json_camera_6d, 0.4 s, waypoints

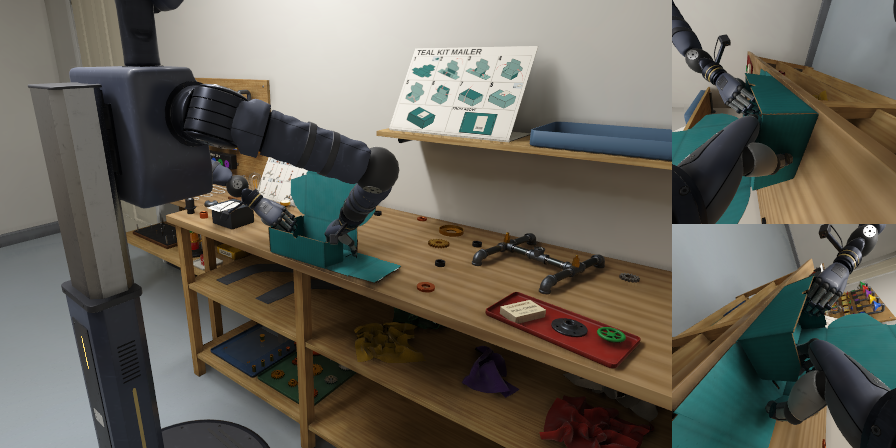R 26 80 1474, 32 69 65, -78 -20 59, 56, tips 15 10 124, 21 81 125, 4 81 125, -13 82 122, -27 84 109. L -171 33 1612, 48 60 64, -64 -26 73, 4, tips 15 -46 124, 20 -66 124, 4 -65 123, -12 -69 121, -28 -72 109. Base. Camera 1381, -1 -94 -33
{"right": {"position": [0.026, 0.080, 1.474], "rotation": [-0.533, 0.700, -0.475, -0.784, -0.199, 0.588], "gripper": 0.056, "thumb": [0.015, 0.010, 0.124], "index": [0.021, 0.081, 0.125], "middle": [0.004, 0.081, 0.125], "ring": [-0.013, 0.082, 0.122], "little": [-0.027, 0.084, 0.109]}, "left": {"position": [-0.171, 0.033, 1.612], "rotation": [-0.603, 0.755, -0.260, -0.637, -0.259, 0.726], "gripper": 0.004, "thumb": [0.015, -0.046, 0.124], "index": [0.020, -0.066, 0.124], "middle": [0.004, -0.065, 0.123], "ring": [-0.012, -0.069, 0.121], "little": [-0.028, -0.072, 0.109]}, "base": [0.000, 0.000, 0.000]}

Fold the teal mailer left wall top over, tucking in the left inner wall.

{"right": {"position": [0.023, 0.080, 1.479], "rotation": [-0.529, 0.702, -0.477, -0.790, -0.201, 0.580], "gripper": 0.036, "thumb": [0.012, 0.021, 0.124], "index": [0.021, 0.081, 0.125], "middle": [0.004, 0.081, 0.125], "ring": [-0.013, 0.082, 0.122], "little": [-0.028, 0.084, 0.109]}, "left": {"position": [-0.167, 0.039, 1.603], "rotation": [-0.604, 0.764, -0.228, -0.608, -0.257, 0.751], "gripper": 0.000, "thumb": [0.016, -0.078, 0.107], "index": [0.021, -0.058, 0.121], "middle": [0.004, -0.063, 0.121], "ring": [-0.012, -0.066, 0.121], "little": [-0.028, -0.073, 0.109]}, "base": [0.000, 0.000, 0.000]}
